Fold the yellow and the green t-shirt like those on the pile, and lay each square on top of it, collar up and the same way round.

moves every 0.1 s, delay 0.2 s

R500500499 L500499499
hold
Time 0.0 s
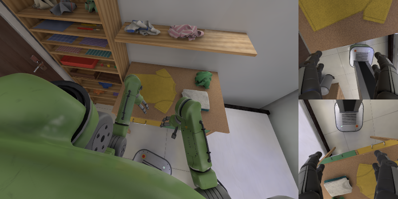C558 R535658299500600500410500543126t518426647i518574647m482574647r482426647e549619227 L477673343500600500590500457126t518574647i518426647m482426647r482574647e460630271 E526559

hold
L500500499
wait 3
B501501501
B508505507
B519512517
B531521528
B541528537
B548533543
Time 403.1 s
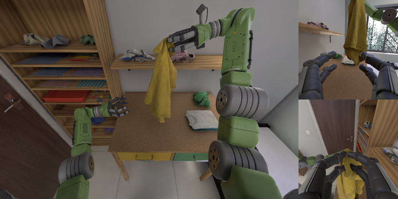C540 R521531378405530503503500600000t519489645i518505643m482508644r482492644e566556314 L463616376597490521521500402060t519538646i518462647m482462646r482538647e431619291 E500540

L524482506500507502500t500502500r500503500
L524481507500506502500t500503500i500497500m500497500r500503500
L522482506500506502500
L514488502500504502500
hold
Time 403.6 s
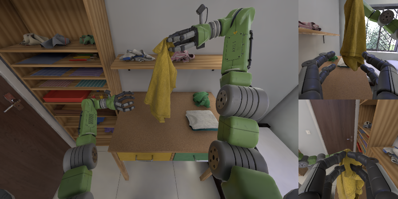C540 R521531378405530503503500600000t519489645i518505643m482508644r482492644e565556314 L476607380599494509509500400068t519542646i518458647m482458646r482542646e434612300 E500540

hold
hold
hold
L500499499
hold
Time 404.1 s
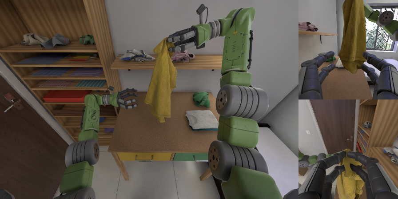C540 R521531378405530503503500600000t519489645i518505643m482508644r482492644e565556314 L478605380600495506506500400070t519543646i518457647m482458646r482543647e435611301 E500540

hold
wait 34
L512499500i500499500m500499500r500501500
L524499501t500502500i500498500m500497500r500502500
L530499501
L531498500t500502500i500498500r500502500
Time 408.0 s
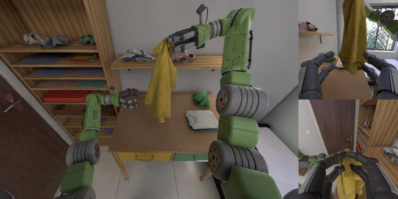C540 R521531378405530503503500600000t519489645i518505643m482508644r482492645e566556314 L483605381600495506506500400071t519544646i518457647m482457646r482543647e437612301 E500540

L530498500i500498500m500498500r500502500
L527499500
L517499500
hold
hold
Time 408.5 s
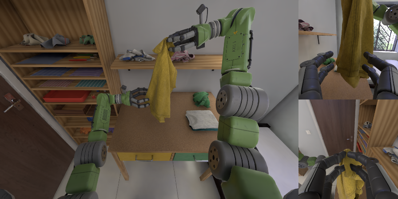C540 R521531378405530503503500600000t519489645i518505643m482508644r482492645e565556314 L497604382600495506506500400075t519545646i518454647m482454646r482546647e443613301 E500540

Lt500497500i500503500m500503500r500497500
Lt500495500i500509500m500506500r500495500
Lt500495500i500505500r500495500
Lt500495500i500505500m500505500r500495500
Lt500495500i500504500m500505500r500495500
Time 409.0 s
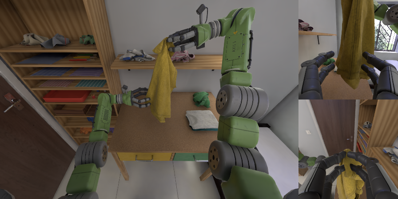C540 R521531378405530503503500600000t519489645i518505643m482508644r482492645e565556314 L497604382600495506506500400065t519541646i518460647m482458646r482542647e443613301 E500540

Lt500496500i500504500m500505500r500495500
Lt500494499i500509499m500509499r500491499
Lt500488498i500518497m500518497r500482497
Lt500481496i500527493m500526494r500474493
Lt500474492i500534487m500534488r500466487
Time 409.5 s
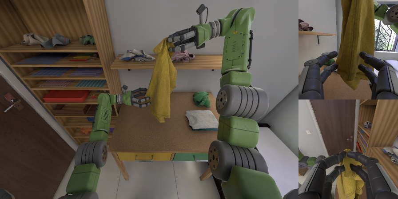C540 R521531378405530503503500600000t519489645i518505643m482508644r482492645e565556314 L497604382600495506506500400045t519531646i518471646m482470645r482530645e443613300 E500540

Lt500478493i500528489m500528489r500472489
Lt500488497i500513497m500513496r500487497
Lt500492499m500512497r500488498
Lt500487495i500514494m500518492r500482493
Lt500484493i500518491m500522489r500479490
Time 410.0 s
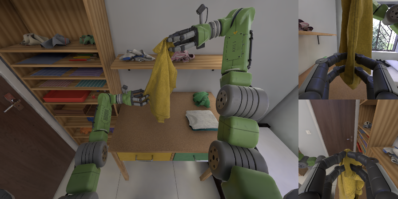C540 R521531378405530503503500600000t519489645i518505643m482508644r482492645e565556314 L497604382600495506506500400000t519511643i518496640m482491642r482508641e443613300 E500540

Lt500482492i500520489m500525487r500477487
Li500521489r500476487
Lt500482491i500522488m500526486r500475486
Lt500481490i500523487m500527485
Li500523487r500474485
Lm500527484
Lt500480490i500524487
Lr500473484
Li500524486m500527484
Lt499479488m500528483r500472484
Li500525485
hold
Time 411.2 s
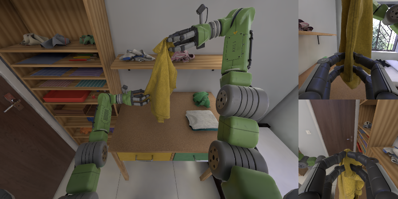C540 R521531378405530503503500600000t519489645i518505643m482508644r482492645e565556314 L497604382600495506506500400000t519510645i518496642m482492643r482508643e443613300 E500540

hold
hold
hold
hold
hold
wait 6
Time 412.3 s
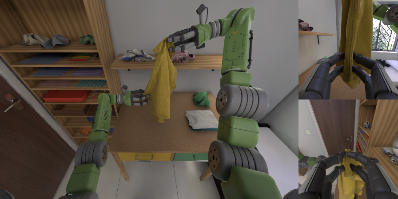C540 R521531378405530503503500600000t519489645i518505643m482508644r482492645e565556314 L497604382600495506506500400000t519510645i518496642m482492643r482508643e443613300 E500540

hold
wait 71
R501501496503500499500 L492498497503499503500
R501502494506501498500 L483496495506499505500
R501503493508502497500 L479495494507499506500
R501503493508501496500 L480494494507500507500r500472483
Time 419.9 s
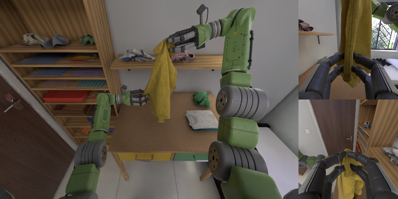C540 R521532377405531505503496600000t519489645i518505643m482508644r482492645e565557313 L493604381600499507507504400000t519510645i518496642m482492643r482508643e441613300 E500540

R502503493507501496500 L481494494508500507500
R502503494507501496500 L482493494508499507500
R502503494507501496500 L482494494507499507500
R502503494507501496500 L482493494507499507500
R502503493508502497500 L482493494507500506500
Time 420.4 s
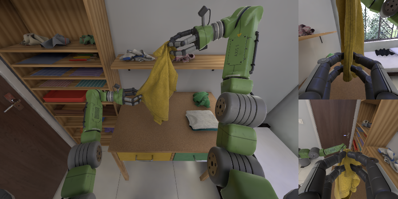C540 R522534375408536512505482598000t519489645i518505643m482508644r482492645e566562311 L484601378599510509507519402000t519510645i518496642m482492643r482507643e438611298 E500540

R501503493508502497500 L483492494507500506500
R501504494507501496500 L484491494508499507500
R502503494507501496500 L485491494508499507500
R502503494507501496500 L484491494507499507500t500478488
R502504494507502497500 L485491493507500507500
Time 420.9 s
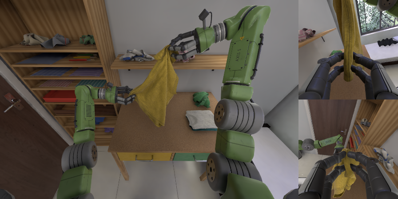C540 R523536373411540520507468595000t519489645i518505643m482508644r482492644e566567309 L475598376597520513506533406000t519510645i518496642m482492644r482507643e434609297 E500540

R502503493508501497500 L486491493507500507500
R502503493508501496500 L486490493508499506500m500529483
R502503494507501496500 L487490493508499506500
R502503494507502496500 L487491493507499507500
R502503494507502496500 L487491493507499507500
